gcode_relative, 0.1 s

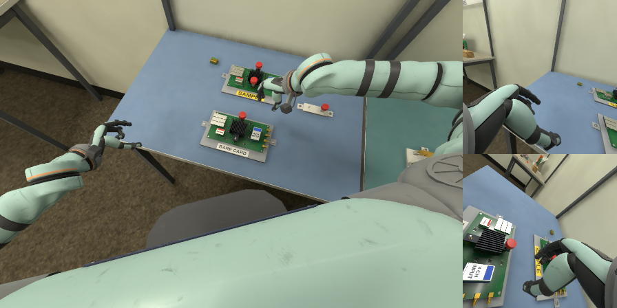R 431 -226 111, -1 -1 -100, 90 43 -1, 43, tips 12 12 105, 20 67 105, 5 67 105. L 400 183 131, 23 -73 -65, -95 -31 0, 42, tips 13 -2 104, 13 -77 105, 5 -36 62. Base. Head -14 63. Camera 85 -15 609, 37 -11 -92, -24 -97 2

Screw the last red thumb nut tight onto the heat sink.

T1 G91 G1 X-1.3 Y-11.7 Z1.7 A0.3 B0.2 C7.6 S42.9
T2 G91 G1 X0.0 Y0.0 Z0.0 A0.0 B0.0 C0.0 S41.9
